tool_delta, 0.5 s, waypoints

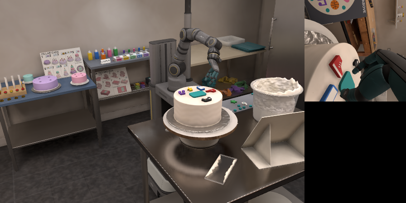R 285 578 1498, -51 84 -18, 31 -1 -95, 23, tips 12 15 104, 13 64 105, 5 37 62. Base. Camera 895, -2 42 91, 100 4 0

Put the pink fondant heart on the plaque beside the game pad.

R588384497515499521501t500500500m500500500 B500500500
